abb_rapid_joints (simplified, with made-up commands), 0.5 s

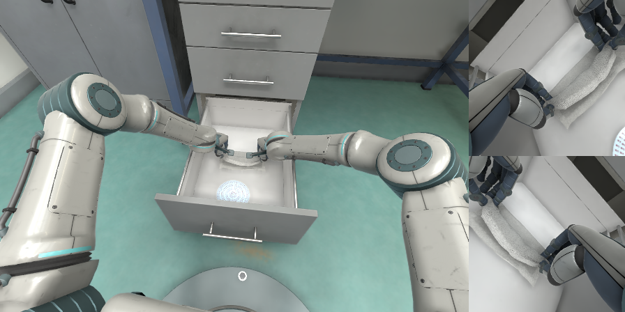R joints 100 7 41 72 -101 -29 81, 648 7 119, 0 1 -100, 96 28 0, 1, tips 17 42 119, 21 59 122, 4 57 122, -12 54 120, -28 56 107. L joints 112 18 21 86 52 18 -88, 636 164 119, -1 0 -100, -99 11 1, 1, tips 16 -43 119, 21 -61 122, 4 -58 122, -13 -57 120, -28 -58 108. Torso joints 137. Camera 124 14 787, 61 12 -79, 19 -98 0
T_ROB_R: MoveAbsJ [99.7,7.0,40.9,72.1,-101.4,-29.4,81.2], v10, fine, tool0;
T_ROB_R: g_MoveTo 0.6;
T_ROB_R: Set_thumb [16.9,42.5,118.7];
T_ROB_R: Set_index [21.4,58.8,121.8];
T_ROB_R: Set_middle [4.1,57.4,121.7];
T_ROB_R: Set_ring [-12.3,54.2,119.6];
T_ROB_R: Set_little [-27.9,56.1,107.4];
T_ROB_L: MoveAbsJ [111.8,18.2,21.3,85.9,52.3,17.7,-87.7], v10, fine, tool0;
T_ROB_L: g_MoveTo 1.1;
T_ROB_L: Set_thumb [16.2,-43.3,118.8];
T_ROB_L: Set_index [21.3,-60.9,122.0];
T_ROB_L: Set_middle [3.8,-57.9,122.4];
T_ROB_L: Set_ring [-12.7,-57.0,119.6];
T_ROB_L: Set_little [-28.0,-58.3,107.7];
Set_torso [137.2];

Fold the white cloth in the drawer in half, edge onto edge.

T_ROB_R: MoveAbsJ [99.1,6.2,41.2,69.6,-98.1,-29.3,77.6], v20, fine, tool0;
T_ROB_R: g_MoveTo 0.0;
T_ROB_R: Set_thumb [16.8,47.6,116.6];
T_ROB_R: Set_index [20.9,53.2,120.4];
T_ROB_R: Set_middle [4.2,57.0,121.5];
T_ROB_R: Set_little [-27.9,56.0,107.8];
T_ROB_L: MoveAbsJ [112.1,18.5,21.1,86.1,52.3,17.5,-87.8], v10, fine, tool0;
T_ROB_L: g_MoveTo 0.0;
T_ROB_L: Set_thumb [16.3,-47.7,117.1];
T_ROB_L: Set_index [21.2,-57.8,121.1];
T_ROB_L: Set_middle [4.0,-55.6,121.6];
T_ROB_L: Set_ring [-12.7,-57.7,119.6];
T_ROB_L: Set_little [-27.9,-58.2,107.9];
